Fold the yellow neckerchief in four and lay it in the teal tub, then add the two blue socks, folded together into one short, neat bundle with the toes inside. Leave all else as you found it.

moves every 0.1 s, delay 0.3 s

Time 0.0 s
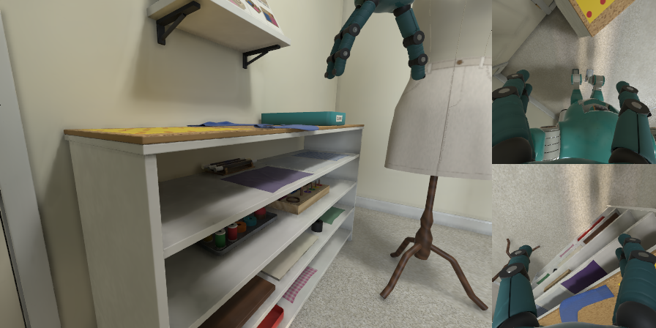C512 R553481343501600500401501484126t500425646i512574647m488574647e611437297 L454447301500600501599500516126t500575645i512426647m488426647e395420268

hold
R500497500 L500497500e500502504
R500490499e501505505 L500491499e501504511
R500482499e500505508 L500483499e502499512
R501478500501500500500e499499507 L501477499e503488505
R501472500e497495506 L500472499501500500500e504479499
R501474500e496493506 L500474499e504478497
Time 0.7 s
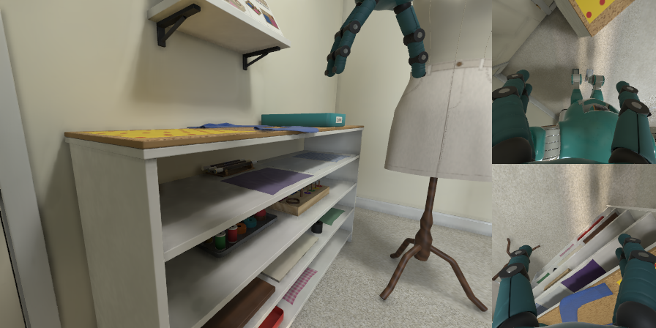C512 R553480342501600500401501484126t500425646i512574647m488574647e611441298 L454447301500600501599500515126t500575645i512426647m488426647e395424271

R500480500e496491504 L500480500e502480497
R500482500e496491504 L500482501e502481497
R500482500e496492504 L500482501e502481497
R500482500e496492504 L500483500e502481498
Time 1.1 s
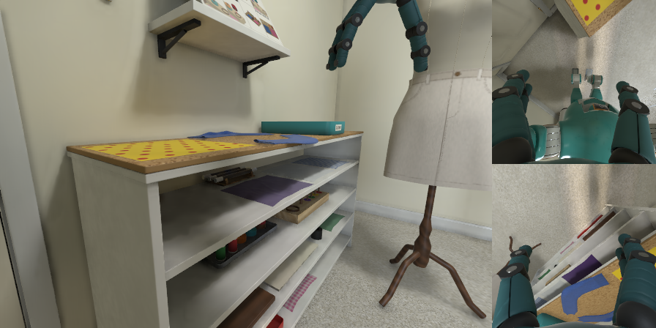C512 R554478342501600501401501484126t500425646i512574647m488574647e610447300 L455445300500600502599500515126t500575645i512426647m488426647e397424270

R500482500e495492505 L500482501e501480498
R500484501e496490503 L500484501e500480497
R500492501499500500500e498491501 L500490501499500500500e500485498
L499498501
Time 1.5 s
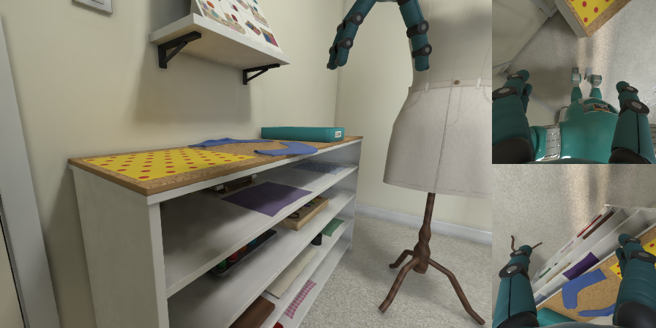C512 R554478342501600501401501484126t500425646i512574647m488574647e608452301 L455445300500600502599500515126t500575645i512426647m488426647e397424269

hold
hold
hold
hold
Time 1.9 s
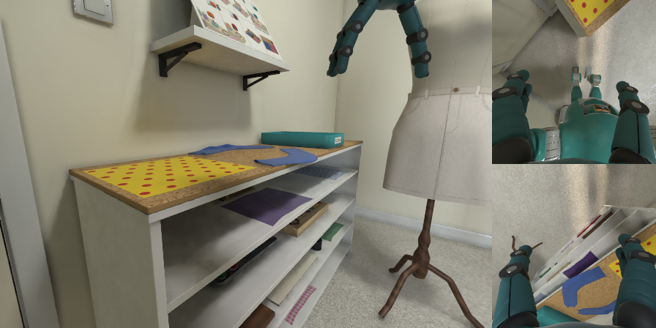C512 R554480342501600500401501484126t500425646i512574647m488574647e608454301 L455447300500600500599500515126t500575645i512426647m488426647e397424268

hold
B501497503
B501494506
B502491509
B503488512
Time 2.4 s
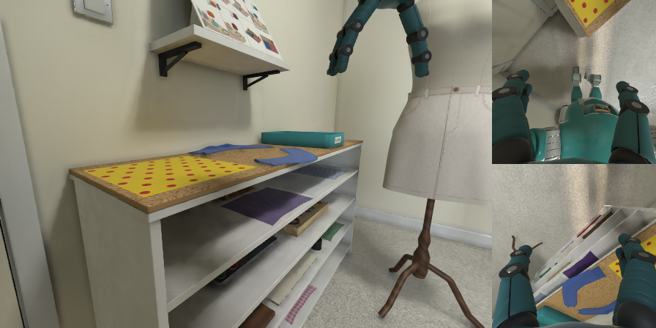C512 R554480342501600500401501484126t500425646i512574647m488574647e608454302 L455447300500600501599500515126t500575645i512426647m488426647e397424268

B504485515
B504482518
B505479521
B505476524
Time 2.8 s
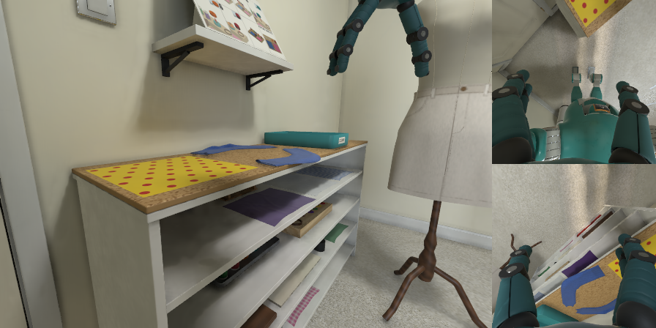C512 R554480342501600500401501484126t500425646i512574647m488574647e608454302 L455447300500600501599500515126t500575645i512426647m488426647e398424268

B506473527
B507471529
B508469531
B508468533
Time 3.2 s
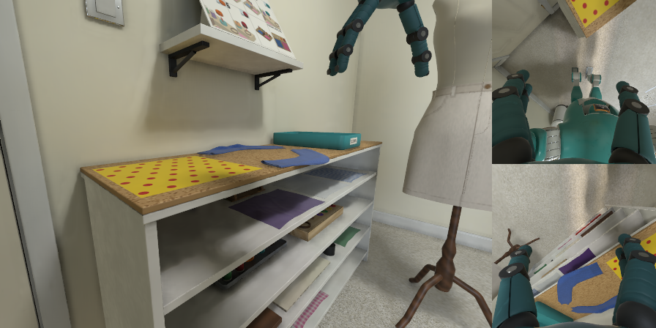C512 R554480342501600500401501484126t500425646i512574647m488574647e608454303 L455447300500600501599500515126t500575645i512426647m488426647e398424267

B508466535
B509464536
B510463537
B510462539
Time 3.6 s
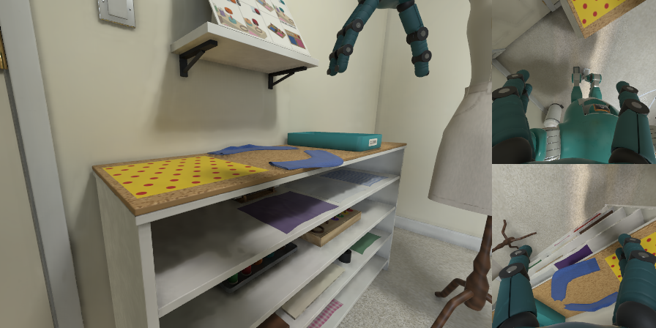C512 R554480342501600500401501484126t500425646i512574647m488574647e608454303 L455447300500600501599500515126t500575645i512426647m488426647e398424267

L500500501 B510461540
B510461540
B510461539
B510461540
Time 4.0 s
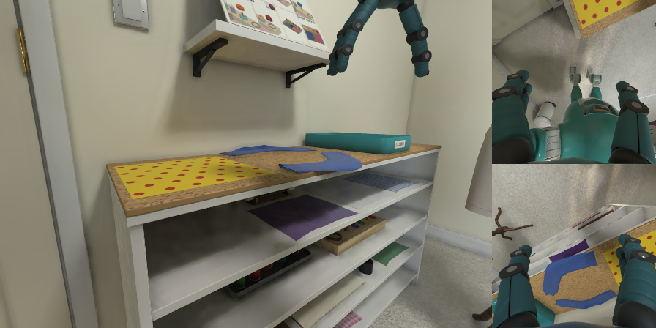C512 R554480342501600500401501484126t500425646i512574647m488574647e608454303 L455447300500600501599500515126t500575645i512426647m488426647e398424267

B509461540
B509461539
B509462538
B510463537
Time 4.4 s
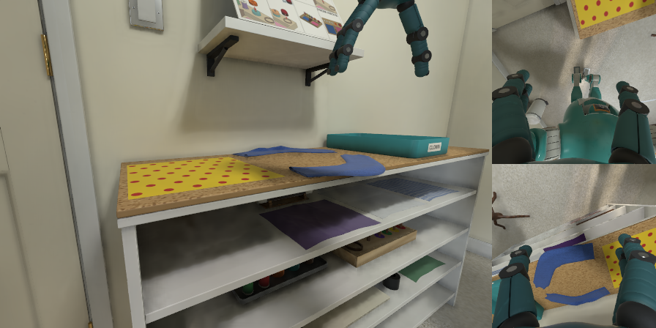C512 R554480342501600500401501484126t500425646i512574647m488574647e608454303 L455447300500600501599500515126t500575645i512426647m488426647e398424267

B509465536
B508466534
B508468532
B508470530
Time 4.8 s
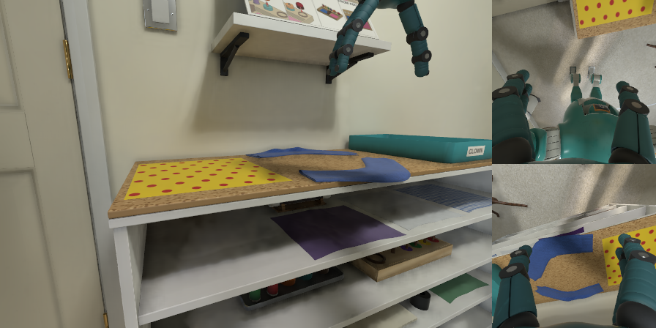C512 R554480342501600500401501484126t500425646i512574647m488574647e608454303 L455447300500600501599500515126t500575645i512426647m488426647e398424267

B507472528
B506475526
B505477524
B504480521
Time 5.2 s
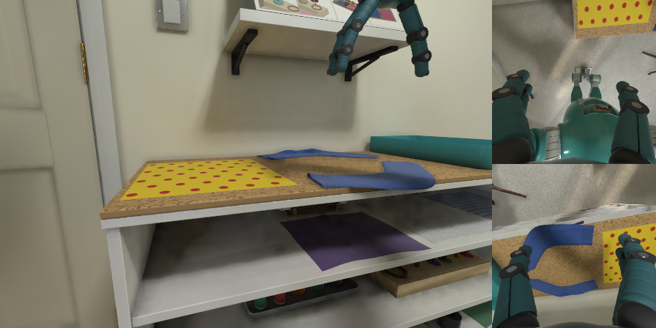C512 R554480342501600500401501484126t500425646i512574647m488574647e608454303 L455447300500600501599500515126t500575645i512426647m488426647e398424267

B504483517
B504486514
B503488511
B502492508
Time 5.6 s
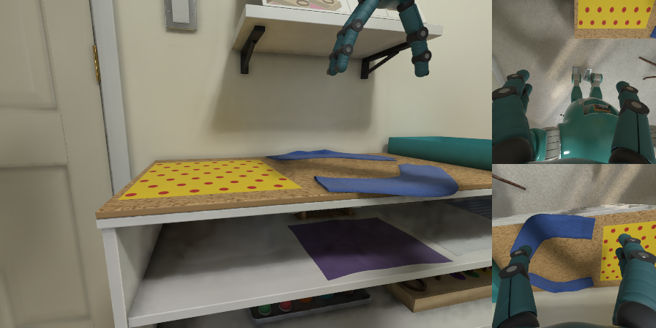C512 R554480342500600500401501484126t500425646i512574647m488574647e608454302 L455447300500600501599500515126t500575645i512426647m488426647e397424268

B501495505
hold
hold
hold
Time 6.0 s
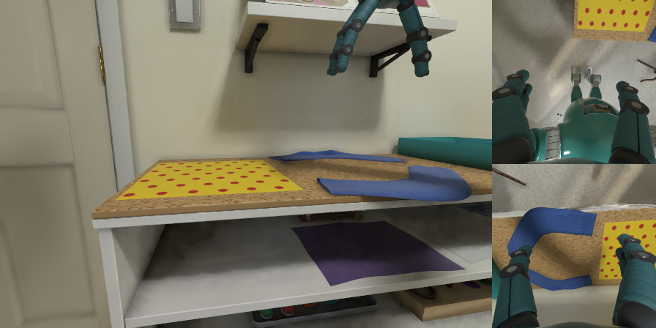C512 R554480342500600500401500484126t500425646i512574647m488574647e608454301 L455447300500600501599500515126t500575645i512426647m488426647e397424268

L500501500
L503505499498499498500
L506511497495498494500
L509518495492497490500
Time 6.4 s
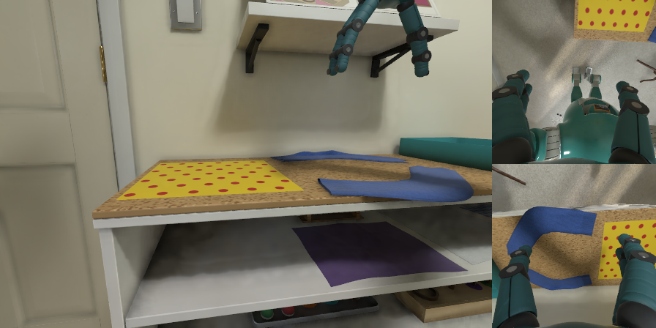C512 R554480342500600500401501484126t500425646i512574647m488574647e608454301 L455447300500600501599500515126t500575645i512426647m488426647e397424268

L513523491489495487500e488513498
L518526488485493484500e486515497
L521528485481490481500e483519496
L524527482477486479500e481522495
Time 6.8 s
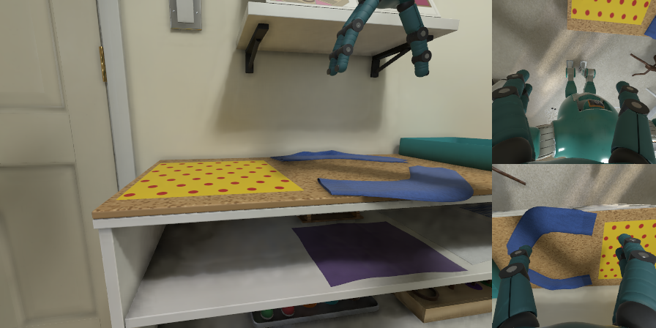C512 R554480342500600500401501484126t500425646i512574647m488574647e608454301 L459454298513599490597489521126t500575645i512426647m488426647e394428268

L525522481473481477500e479525492
L526516483469477476500e478526489
L525511488466474477500e478526486
L523507496463470479500e479525484
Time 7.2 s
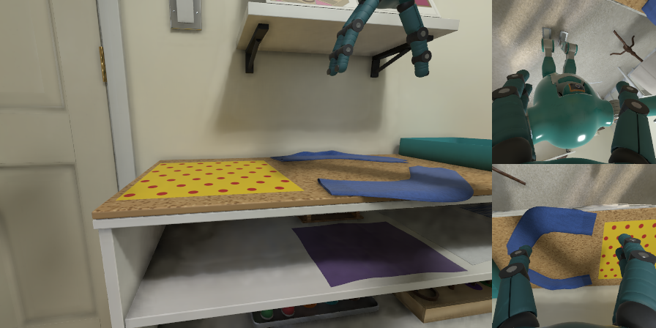C512 R554480342500600500401500484126t500425646i512574647m488574647e608454301 L470465290546582466584472546126t500575645i512426647m488426647e386438266

L518505505460467480500e479523480
L512506514458465483500
L504511522457464486500
L497517528457465489500
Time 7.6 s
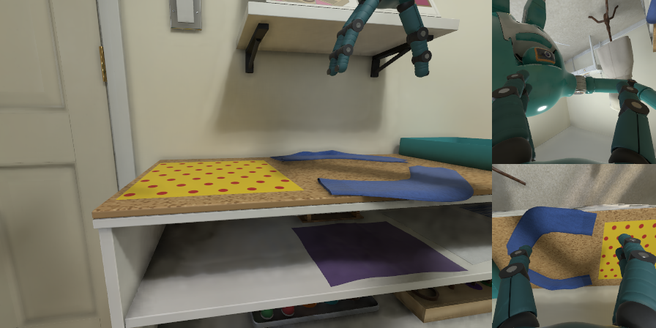C512 R554480342500600500401500484126t500425646i512574647m488574647e608454301 L481467287583540461547487587126t500575645i512426647m488426647e377448259

L491524530459467492500
L486530528461469494500
L483534523464472496500
L482535517469476498500
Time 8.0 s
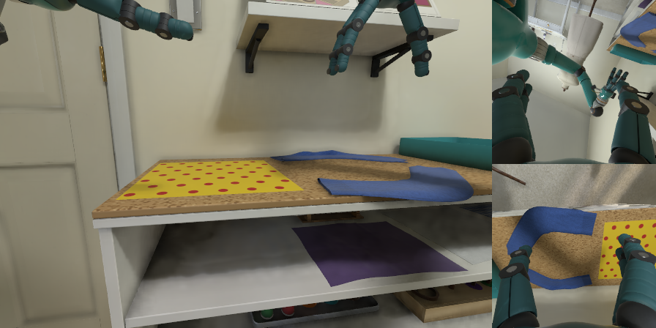C512 R554480342500600500401500484126t500425646i512574647m488574647e608454301 L481473299599509495501542591126t500575645i512426647m488426647e371455249

L483533512474480499500
L486527508479485500500
L490519504485490500500
L494511502492494500500
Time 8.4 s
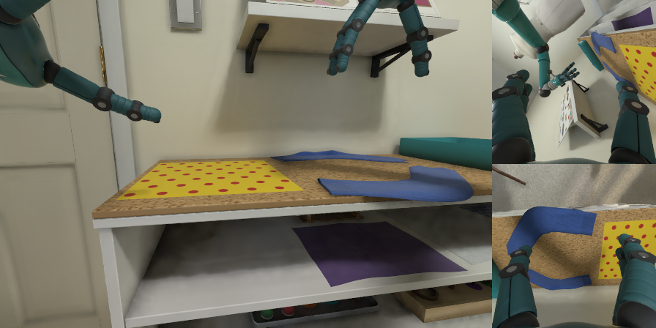C512 R554480342500600500401500484126t500425646i512574647m488574647e608454301 L473487308596510528476579557126t500575645i512426647m488426647e367458241

L497505501
hold
hold
hold
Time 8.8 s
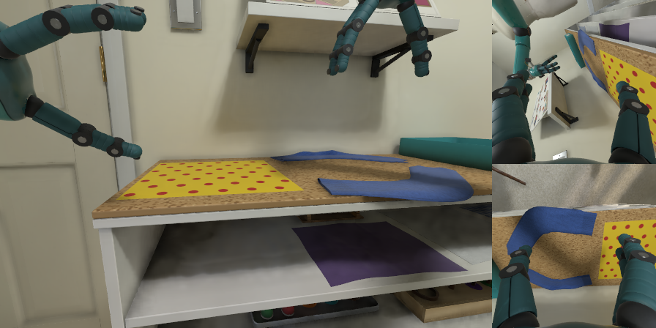C512 R554480342500600500401501484126t500425646i512574647m488574647e608454301 L470493310592514535471586542126t500575645i512426647m488426647e367458239

hold
L500500504499498500500
L500500511497496501500
L500501519495493501500
L499502526494491500500
L499504532492488500500
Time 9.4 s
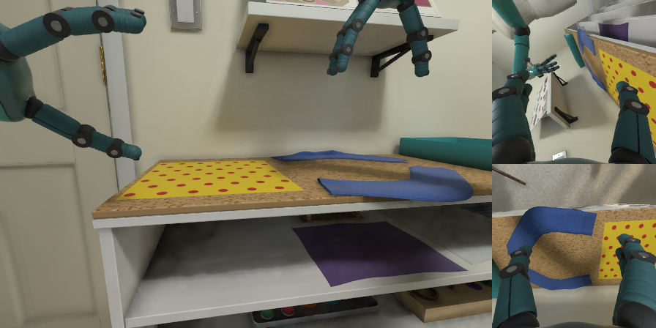C512 R554480342501600500401501484126t500425646i512574647m488574647e608454301 L470493311592515537470587540126t500575645i512426647m488426647e367458240

L498504536490486501500
L497505539488484501500
L497506541486482500500
L497508541483481500500
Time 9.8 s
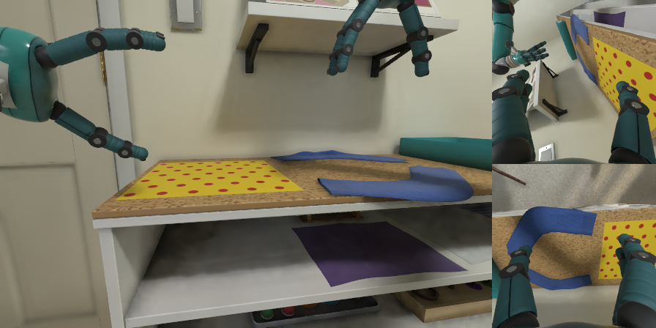C512 R554480342501600500401501484126t500425646i512574647m488574647e608454301 L470494323585520548465590526126t500575645i512426647m488426647e369460246

L496510540481480500500e512504526
L496512536480479500500e513506526
L495515530477478501500e514506525
L495513525476478501500e517503526
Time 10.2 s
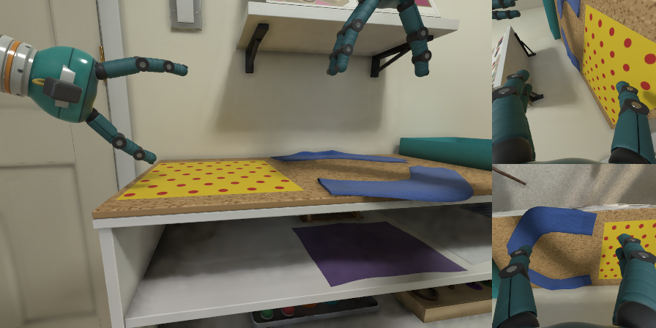C512 R554480342501600500401501484126t500425646i512574647m488574647e608454301 L468498341571533563462592495126t500575645i512426647m488426647e373461257

L495513518475478501500e518501525
L495513511475478501500e518499523
L495512503474478502500e519498522
L496509496474479503500e521497522
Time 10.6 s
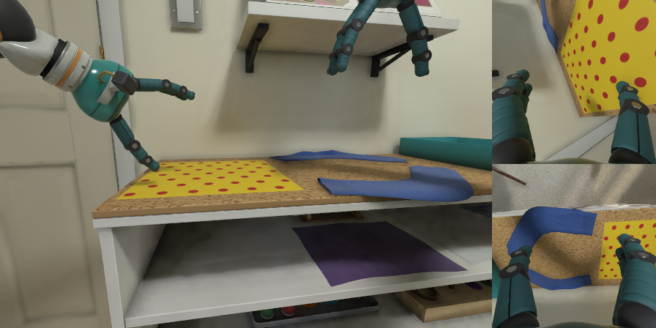C512 R554479342501600500401501484126t500425646i512574647m488574647e608454301 L465504354550556567470583453126t500575645i512426647m488426647e380462268

L498506489475481504500e522495521
L500504483475483505500e521496519
L502500480477484505500e522494518
L502497477478486506500e521494516
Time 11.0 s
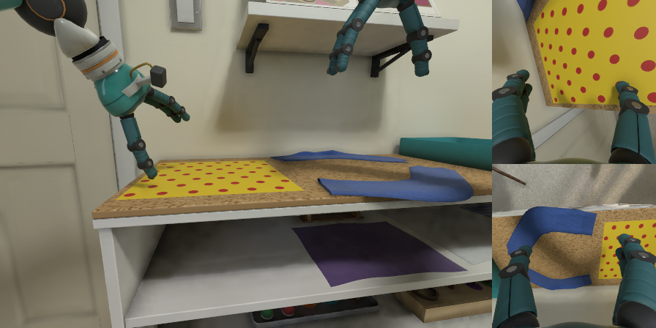C512 R554480342501600500401501484126t500425646i512574647m488574647e608454301 L463509354529580553489557419126t500575645i512426647m488426647e388461277

L502494476480489506500e518494513
L502494477482491506500e516495511
L502492479484492506500e517496511
L502491481487494506500e513496508
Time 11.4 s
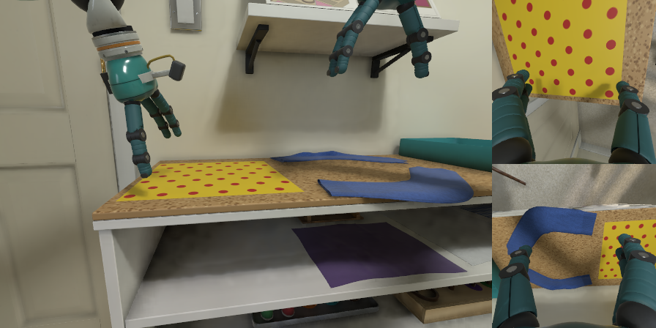C512 R554480342501600500401501484126t500425646i512574647m488574647e608454301 L463510344513595527506527404126t500575645i512426647m488426647e397460283

L502492484490496505500e511495506
L501494487492497504500e510498506
L501495492495498503500
L500498496497499502500
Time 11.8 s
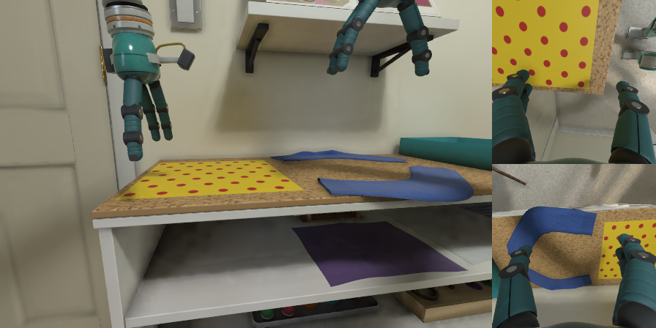C512 R554479342501600500401501484126t500425646i512574647m488574647e608454301 L464506335504600507515506401126t500575645i512426647m488426647e402457287

hold
hold
R496503500500496500500t500502500i500498500m500498500e500496499 L500501500t500497500i500503500m500503500
R492507500500491500500t500511500i500489500m500489500e499496500 L500502500t500489500i500511500m500511500
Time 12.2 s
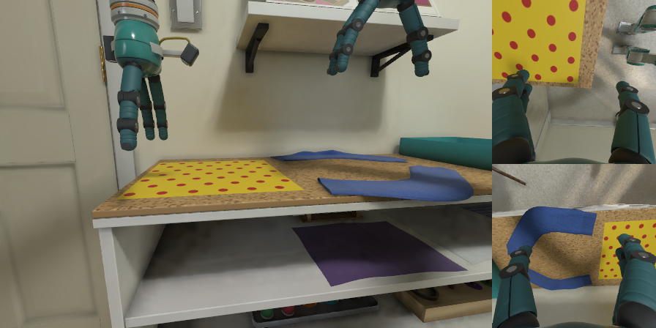C512 R554479342501600500401501484126t500425646i512574647m488574647e608454301 L464504332500600500518500402126t500575645i512426647m488426647e404456288

R489510500499486500500t500512500i500488500m500488500e497495501 L500504500t500488500i500512500m500512500
R486513500499484500500t500511499i500489499m500489499e496496502 L500504500499500499500t500489500i500511500m500511500
R485513500499483500500t500508499i500490499m500490499e494495503 L500504500t500492500i500511500m500511500
R485512500500483500500t500506500i500489500m500489500e494495503 L500503500t500494500i500511500m500511500
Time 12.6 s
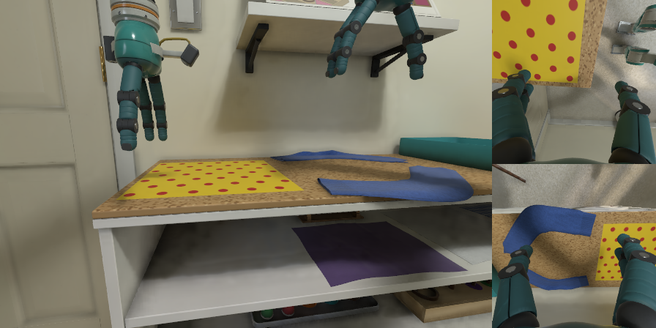C512 R551482341500600500403501475118t500431646i512567647m488567647e607452301 L464505331500600500518500402118t500568646i512433647m488433647e404457288

R486513500500483500500t500506500i500488500m500488500e494499504 L500504500499500500500t500495500i500511500m500511500
R485513500499483501500t500506500i500487500m500487500 L500503500t500494500i500511500m500511500
R485514500499483501500t500507500i500488500m500488500 L500504500t500493500i500511500m500511500
R485514500499483500500t500508500i500488500m500488500 L500504500t500492500i500511500m500511500
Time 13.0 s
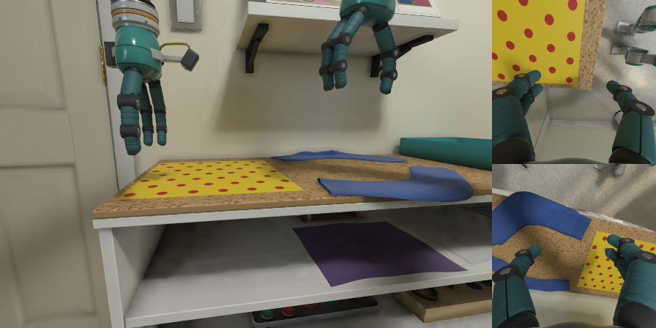C512 R545487341501600499413501452095t500442646i512554647m488554647e605451303 L464507331501600499518499402095t500558646i512447647m488447647e404458288

R486513500500483500500t500508500i500489500m500489500 L500504500499500500500t500492500i500511500m500511500
R485513500500482501500t500509500i500495500m500495500 L500504500t500491500i500505500m500505500
R485513500499482501500t500509500i500495500m500495500 L500504500t500491500i500505500m500505500
R485513500499483500500t500509500 L500503501t500491500i500504500m500504500
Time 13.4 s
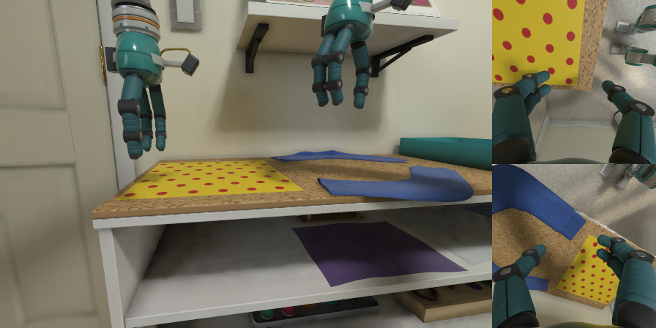C512 R539493341501600498428499431072t500450646i512539647m488539647e601454306 L464508331501600498518498402074t500550646i512459647m488459647e404459288

R486513500499483500500t500501500 L500503501499500500500t500491500
R486513500499483501500t500509499i500491499m500491499 L500504500t500495499i500506499m500506499
R485513500499483501500t500505500i500499500m500499500 L500504500i500501500m500501500
R485513500500483501500i500501500m500501500 L500503500t500494499i500505499m500505499
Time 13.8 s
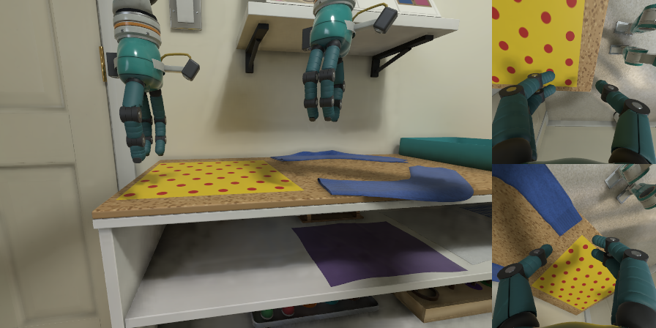C512 R532499341501600497448498414056t500460646i512534647m488534647e596457309 L464510332501600497518497402058t500540646i512465647m488465647e404460289

R485513499500483501500 L500503500499500500500t500498500i500499500m500499500
R486513499499483501500e490504505 L500504500
R486513500499483501500 L500504500
R485513500500483501500 L500504500
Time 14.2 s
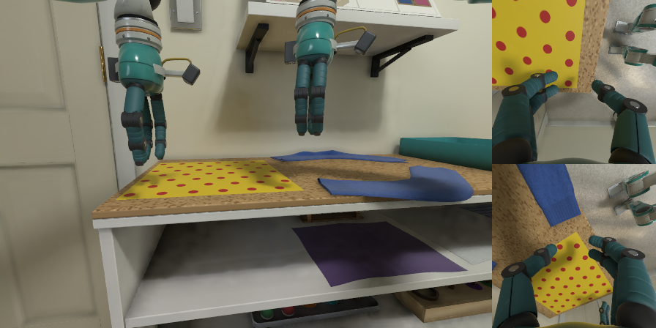C512 R526504341501600496472496404049t500465645i512532646m488532646e592461312 L464511332501600496518496402048t500534645i512469646m488469646e404461289

R485514500500483501500 L500504500499500499500
R486513500499484501500 L500504500
R488511500499486501500 L500503500
R490508500500489500500 L500502500
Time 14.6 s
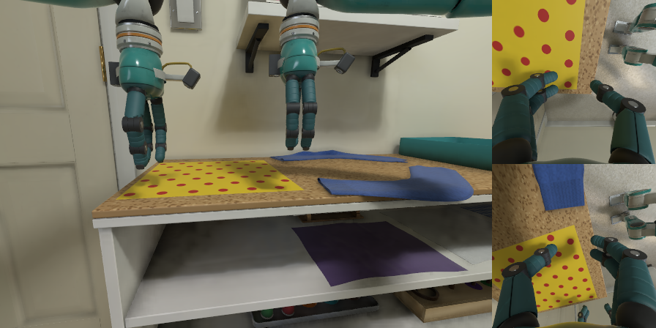C512 R520510340501600495498495400050t500466646i512533646m488533646e587463314 L464513332501600495518495402049t500534645i512468646m488468646e404461289

R495505500500494500500
hold
hold
hold
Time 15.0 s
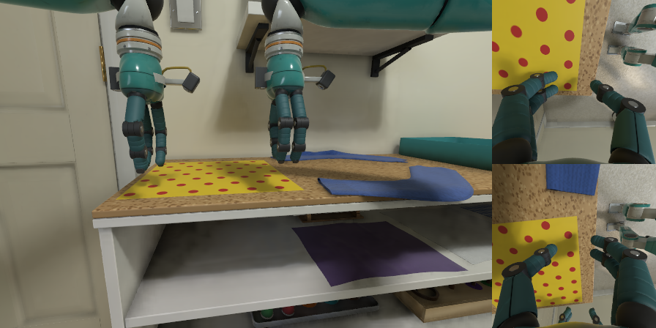C512 R515514340501600494517494402050t500466646i512533646m488533646e583466315 L464514332501600494518494402049t500534645i512468646m488468646e404462289

R500507500 L501507500
R499515500 L501513500
R499520499 L502517500
R499519499 L502516501
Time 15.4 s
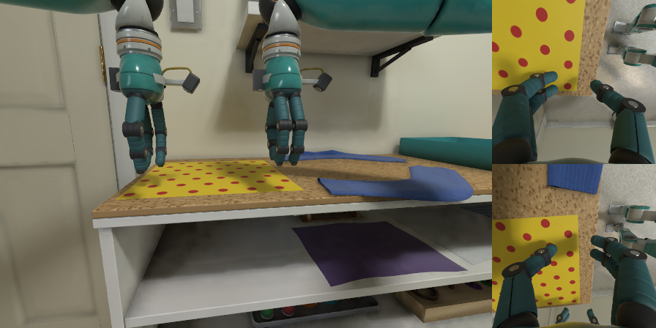C512 R515515340501600494517494402050t500466646i512533646m488533646e583466315 L464514332501600495518494402049t500534645i512468646m488468646e404463289

R500516500 L501515500
R500513500 L500512500
R500511500 L499511500
R500509500 L500509500
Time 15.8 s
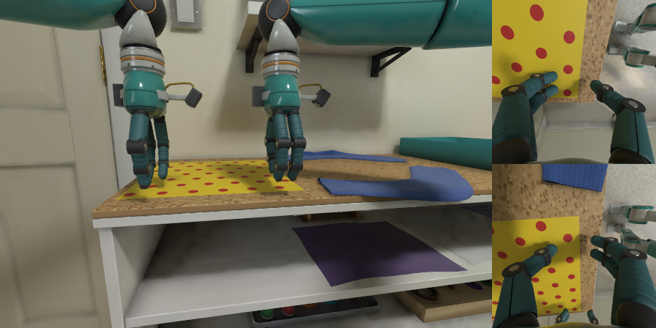C512 R515523340501600494517494402050t500466646i512533646m488533646e584470315 L465521332501600494518494402049t500534645i512468646m488468646e405466289

R500506500 L500506500
hold
Li500498501m500498501
hold
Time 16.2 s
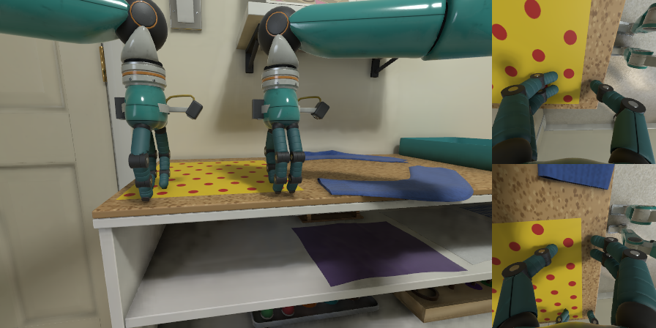C512 R515526340501600495517495402049t500466645i512533646m488533646e584472316 L465524332501600495518495402049t500534645i512468646m488468646e404468290

R500505499 L500505499
R499504497 L499504497
R498503495 L498503495
R496503490t500499501e500498500 L496503491i500498501m500498501
R493503485 L493503486
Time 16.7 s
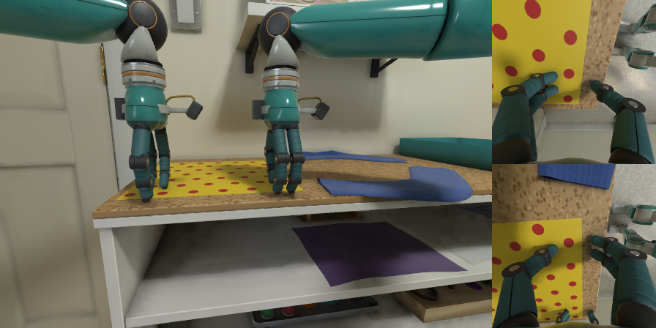C512 R515526340501600496517496402049t500466645i512533646m488533646e584472315 L465524332501600496518496402049t500534645i512468646m488468646e404468289

R492503481t500502501 L491504482i500501501m500501501
R492503480 L491504480
R492503479t500504500 L491504479i500503500m500504500e487497491
R491504479t500505499 L490504479497500501500i500504500
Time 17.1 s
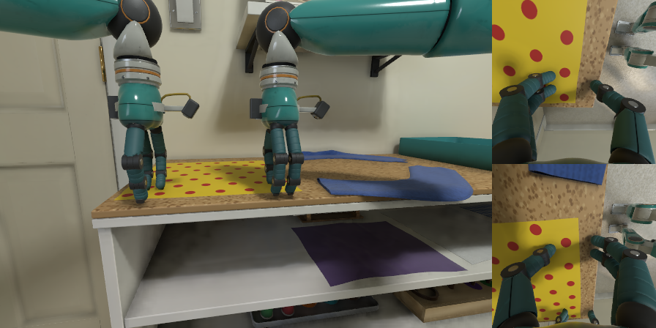C512 R513526336501600496517496401053t500463646i512533646m488533646e584471315 L463524328502600496517496402053t500534645i512464647m488464647e400467287

R492504481t500506499 L491504480i500505499m500506499
R493504483t500506499 L493504483
R495503487t500506500 L494504487498500500500i500506499m500504499
R497503491 L496503491i500506500
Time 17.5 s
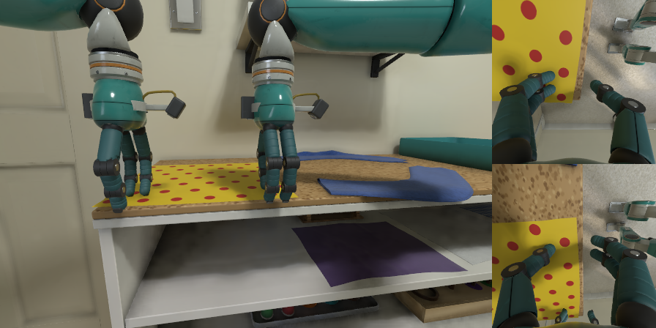C512 R510526328501600496517496401053t500463646i512533646m488533646e583472316 L460524320501600496517496402053t500534645i512464647m488465647e395466283

Rt500505500 Lm500502500
Rt500505500 Li500505500
L499503498m500499500
Li500505500m500498500
